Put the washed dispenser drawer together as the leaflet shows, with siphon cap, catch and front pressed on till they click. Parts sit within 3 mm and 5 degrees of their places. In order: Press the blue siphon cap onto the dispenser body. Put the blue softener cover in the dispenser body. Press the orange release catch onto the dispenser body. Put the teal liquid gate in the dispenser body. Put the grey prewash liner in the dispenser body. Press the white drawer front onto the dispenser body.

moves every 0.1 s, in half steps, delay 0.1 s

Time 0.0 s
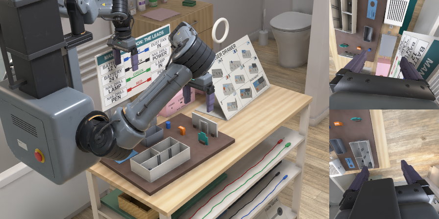C530 R517719633500600500574500433094e511637558 L446716719500600500426500567094e377639689

hold
R500496500 L500496500
R500488500e500488500 L500488500e500488500
R500476500e500476500 L500478500e500476500
R502466501e500466500 L500466500e500466500
R500458500e500460500 L500458500e501460498
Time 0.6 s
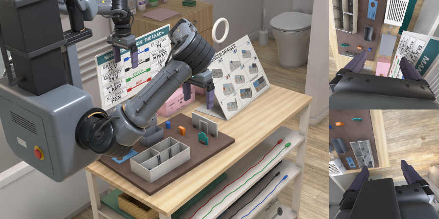C530 R517715633500600500574500433094e511634558 L446712719500600500426500567094e377636689

R500450500e497456501 L502448501e502456496
R500454500e497458501 L500454500e501458498
R500460500e500460500 L500460500e500460500
R498462499e500460500 L500462500e499460502
R500460500e500460500 L500460500e500460500
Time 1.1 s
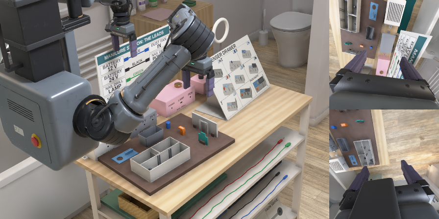C530 R517702633500600500574500433094e510623558 L446699719500600500426500567094e377625688

R500458500e500460500 L500460500e500460500
R500458500e500458500 L500458500e500460500
R500458500e500458500 L500458500e500458500
R500460500e500460500 L500460500e500458500
R500460500e500460500 L500460500e500460500
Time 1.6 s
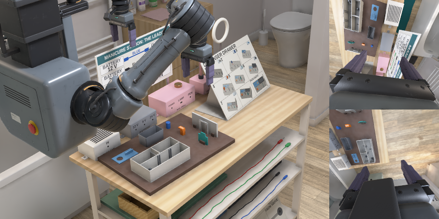C530 R517691633500600500574500433094e510611558 L446688719500600500426500567094e377613688

R500462500e500460500 L500460500e500460500
R500460500e500460500 L500460500e500460500
R500460500e500460500 L500462500e500460500
R500462500e500460500 L500462500e500460500
R500462500e502460501 L500462500e499462502
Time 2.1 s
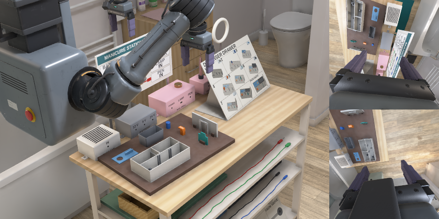C530 R517680633500600500574500433094e510600558 L446677719500600500426500567094e377602688

R500466500e502462501 L500464500e498462504
R500474500e504466502 L500474500e498466504
R500484500e504480502 L500486500e498480504
hold
hold
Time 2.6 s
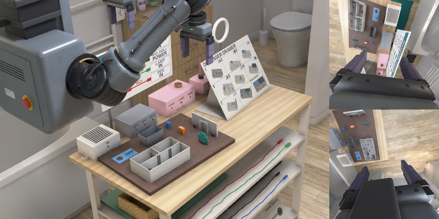C530 R517673633500600500574500433094e511591558 L446670719500600500426500567094e377593689

hold
hold
hold
R500500500 B501498500
B506492500
B513483500
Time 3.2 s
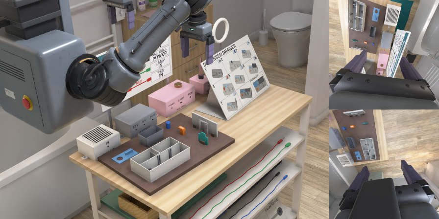C530 R517673633500600500574500433094e511591558 L446670719500600500426500567094e377593689

B521473500
B528465500
B533458500
B536453500
B537451500
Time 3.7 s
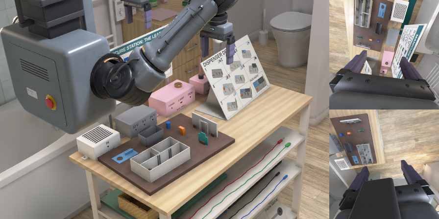C530 R537673631500600500574500433094e531591557 L466670718500600500426500567094e397593688

B537452500
B536454500
B533459500
B527465500
B521473500
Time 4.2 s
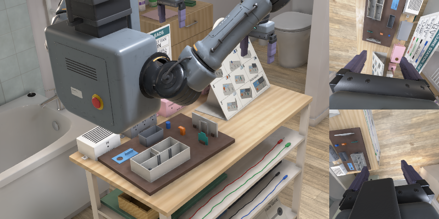C530 R570673628500600500574500433094e564591554 L499670715500600500426500567094e430593685

B514482500
B506492500
hold
hold
hold
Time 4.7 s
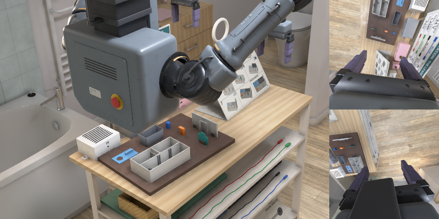C530 R581673627500600500574500433094e575591553 L510670714500600500426500567094e441593684

hold
L495520502500508500460
L490546504500518500460
L484574506500530500460
L481596509500540500500
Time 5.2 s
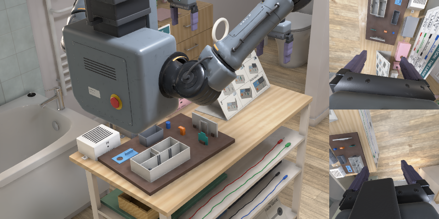C530 R580673627500600500574500433094e575591553 L508674714500600500431500572094e439595686

L476612510500546500460e480554542
L475618509500550500472e478570547
L475620509501550498500e477582549
L474620511501550498500e481586544
L474622511500550500500e484586537
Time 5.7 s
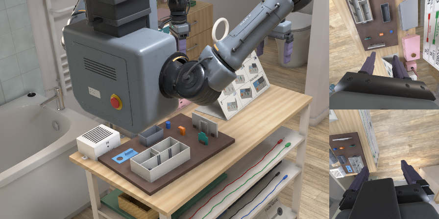C530 R581673627500600500574500433094e575591553 L502705717500600500468500595041e434611698

L474622511500550500500e488586529
L474622511500550500500e488586523
L474620511500550500500e493578517
L476620511501550498500e495572511
L476620511501548498500e499570508
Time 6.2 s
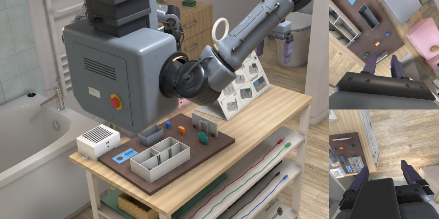C530 R580673627500600500574500433094e575591553 L495739720499600500516501599041e431635705

L474620511500544500500e503580503
L476618511501542498500e506576500
L477616508501540498500e509570495
L482604507501540498500e512566492
L489578506503538499500e517548492
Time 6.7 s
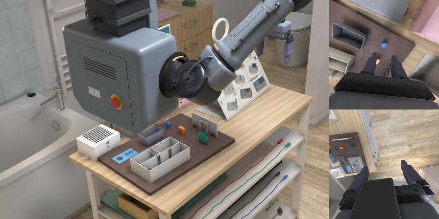C530 R580673627500600500574500433094e575591553 L488773723500600499556501583041e433656705

L494552504502532501500e510536491
L499524502500518500500e504520495
hold
hold
hold
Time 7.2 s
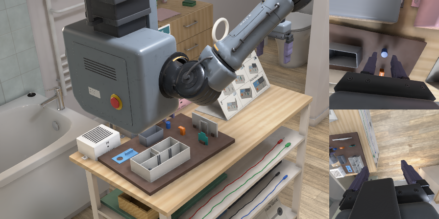C530 R580673627500600500574500433094e575591553 L486785724500600500573500568041e436664704

L499518502
L497534501
L498538499
L500532500
L500518500
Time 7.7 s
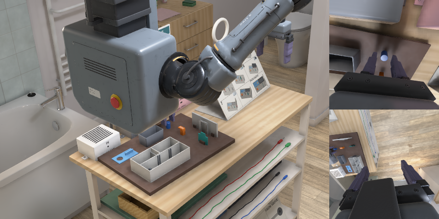C530 R581673627500600500574500433094e575591553 L486791724500600500573500568041e438668703

hold
L499500502
hold
L501500498500502500460
L500500500
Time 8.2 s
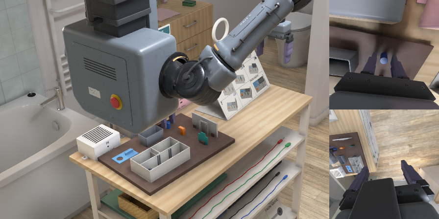C530 R581673627500600500574500433094e575591553 L486793724500600500573500568041e438670702

hold
hold
hold
hold
L498498499
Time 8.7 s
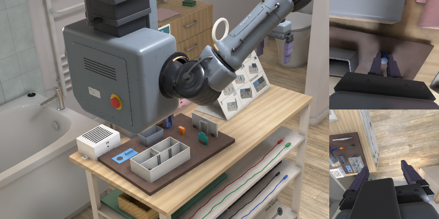C530 R581673627500600500574500433094e575591553 L486793724500600500574500568020e438670702

L499480497
L498458495
L493440475
L483434447
L475450416e437474510
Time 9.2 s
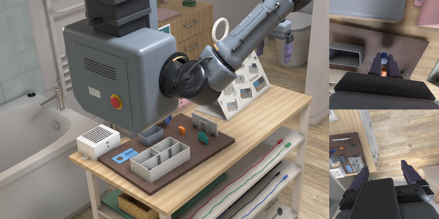C530 R581673628500600500574500433094e575591553 L485783720500600500574500568020e433664704

L467474393e444492504
L465490383e461502501
L465494383e472504499
L465496383e481508499
L463496382e488514497
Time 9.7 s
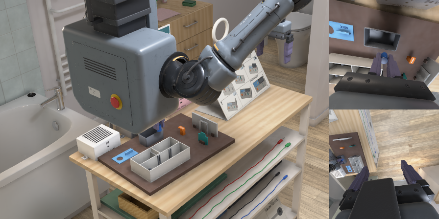C530 R581673627500600500574500433094e575591553 L476777690500600500574500568020e420661706

L462494384e497516497
L464494385e508520497
L466496390e519526495
L470500401e528528495
L477504425
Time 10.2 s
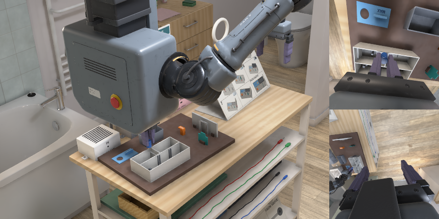C530 R580673627500600500574500433094e575591553 L466776658500600500574500568020e420666705

L485510453
L492508477
hold
hold
hold
L500500500
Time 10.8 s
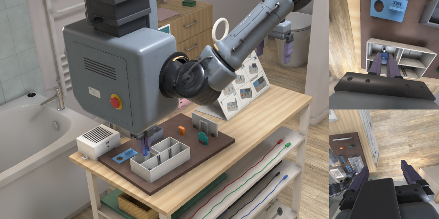C530 R581673627500600500574500433094e575591553 L463777649500600500574500568020e425671703

L500502500
L500516500
L500532500
L500536500498498499500
L500532500
L499524502
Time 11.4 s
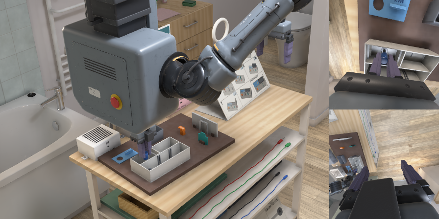C530 R581673627500600500574500433094e575591553 L463783649500600499573500568020e425674702

L500516500
L500508500
hold
hold
L500508500
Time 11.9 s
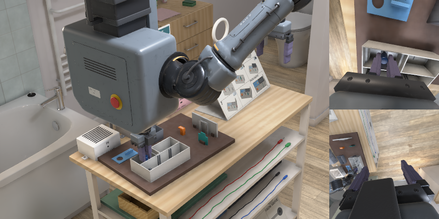C530 R581673627500600500574500433094e575591553 L463787649500600499573500568020e424676702

L500516500
L500520500
L502522501
L501522498e492520492
L501518498e488520493
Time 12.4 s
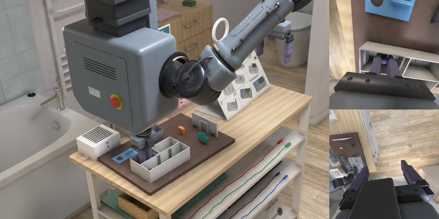C530 R581673627500600500574500433094e575591553 L463791650500600499573500568020e424679701

L500516500e492514494
hold
L500504500
L500496500
L500494500
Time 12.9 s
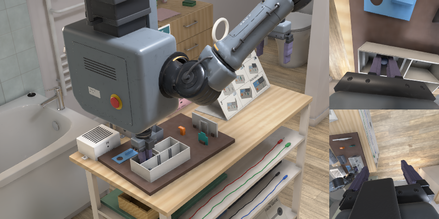C530 R580673628500600500574500433094e575591553 L463792650500600499573500568020e422681700

hold
L500496500
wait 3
L502498501501500498512
hold
hold
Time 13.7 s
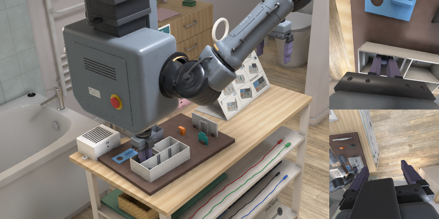C530 R581673627500600500574500433094e575591553 L463791650500600499573500568020e422680700

hold
hold
hold
L498498499
L498482499
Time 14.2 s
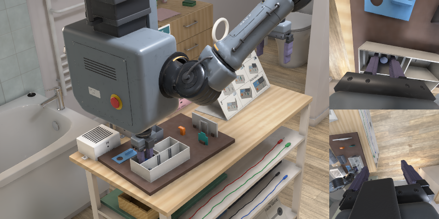C530 R581673627500600500574500433094e575591553 L463791650501600499573500568032e422680700

L500464500
L501454503500490500500
L499454502499476502500
L492464508501456503500
L487476516502438501500e472486504
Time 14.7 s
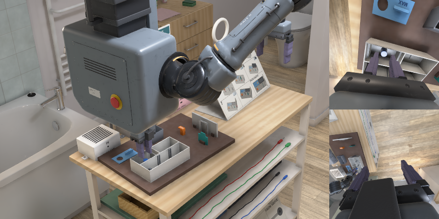C530 R581673627500600500574500433094e575591553 L463780650500600499563500577032e420676702

L478486527500430500500e454484502
L471496538500428500500e439484500
L460506548500430500500
L454516559500430500500
L449524565500430500500
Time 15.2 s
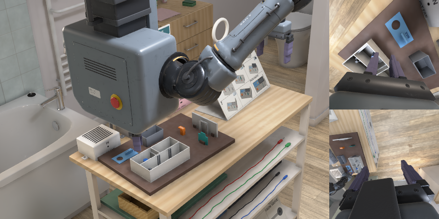C530 R581673627500600500574500433094e575591553 L455779660500600500502500600032e406672702

L449528563500430500500
L459526550500432500500
L473522534500436500500e473494491
L486514518500450500500
L494508508500466500500
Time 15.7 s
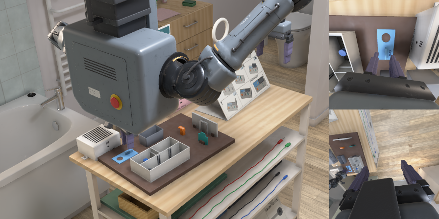C530 R580673627500600500574500433094e575591553 L444786674500600500441500581032e389669697

L497504501500482500500
hold
hold
hold
L500520500500500500492
L500538500
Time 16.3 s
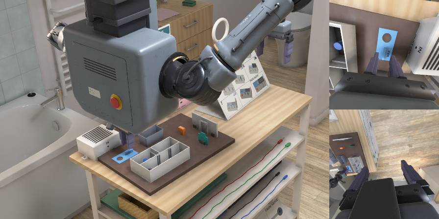C530 R581673627500600500574500433094e575591553 L443786674500600500432500573032e388669697

L501542498
L500536500
L500520500
L500506500
hold
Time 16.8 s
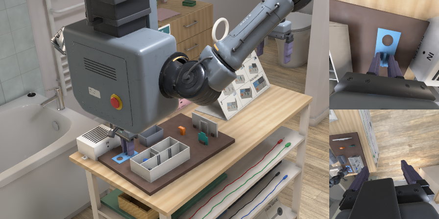C530 R581673627500600500574500433094e575591553 L443795674500600500432500573024e392674697

hold
hold
hold
L500500500500500500476
hold
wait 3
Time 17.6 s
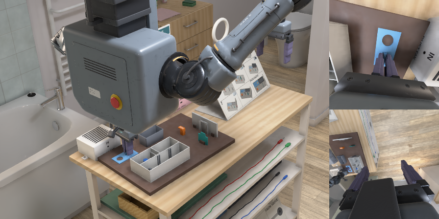C530 R581673627500600500574500433094e575591553 L443795674500600500432500573006e392674697

hold
L500492500500504500500
L500482500500514500500
L500474500503532499500
L501470498504554500500e496480505
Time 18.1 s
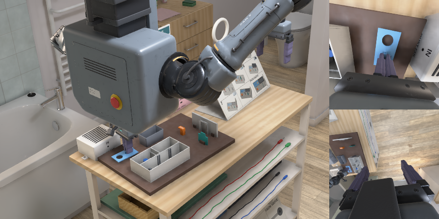C530 R581673627500600500574500433094e575591553 L443793674500600500438500579005e391673697

L504468495504568500500e500478506
L508470492503574499500e498480506
L507472488503576499500e498484504
L509474484504576500500
L512476481505576498500
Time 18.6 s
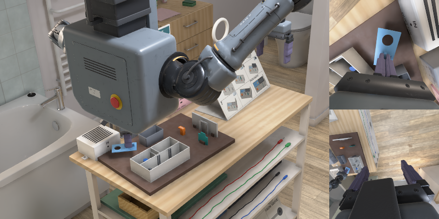C530 R580673627500600500574500433094e575591553 L445784672503600503501497600005e390668698

L514478478503576497500
L514480473503576499500
L517482470504576500500e518496510
L520484467505576498500e526496511
L522486464503576497500e527500509
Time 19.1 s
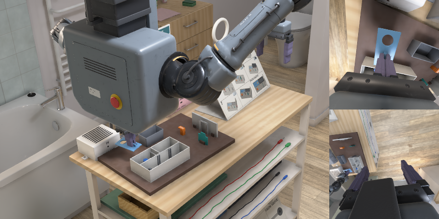C530 R581673627500600500574500433094e575591553 L449779665507600504568493573005e392666699

L524488458503576499500e523518503
L526488454504576500500e529524504
L526492454505576498500e540516508
L523494460503576497500e544508508
L518498467503576497500e538504507
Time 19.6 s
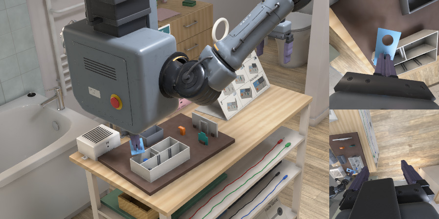C530 R581673627500600500574500433094e575591553 L456776653510599501599490508005e401670701

L514502471503576497500e535504504
L512506477503574499500e520514500
L509510484504572500500e505518498
L504512491503564497500
L502510496503548497500
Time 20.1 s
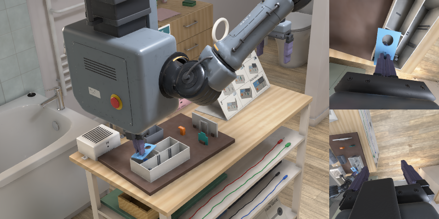C530 R581673627500600500574500433094e575591553 L459777646511599497580489441005e408673702

L500506500503530499500
L501502498
hold
hold
hold
L499506502
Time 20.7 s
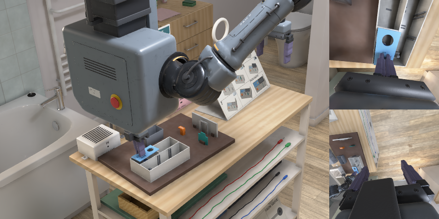C530 R581673627500600500574500433094e575591553 L459778646511599496568489427005e408673702

L499514502
L497512501
L496506500499500502500
L496510500501500507500
L500516500505500513500
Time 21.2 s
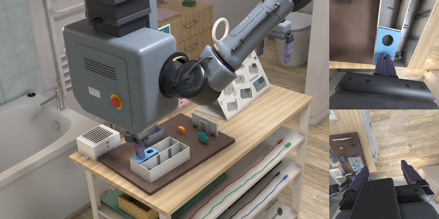C530 R580673627500600500574500433094e575591553 L459781646510599496568490427005e408674701

L503518499507500514500
L504516500505500513500
L502512501
L502508501
hold
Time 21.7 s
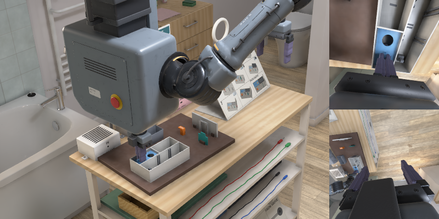C530 R581673627500600500574500433094e575591553 L459785646500600500568500427005e421678701

L500502500
hold
hold
L500502500500500500524
hold
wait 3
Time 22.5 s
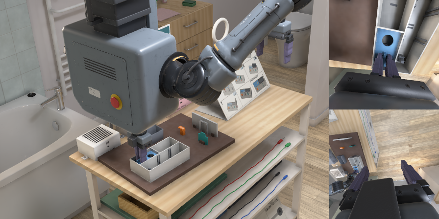C530 R581673627500600500574500433094e575591553 L459786646500600500568500427021e421679701

hold
L500490500500498500500
L500474500500494500500
L513470516500478500500
L530476543500452500500
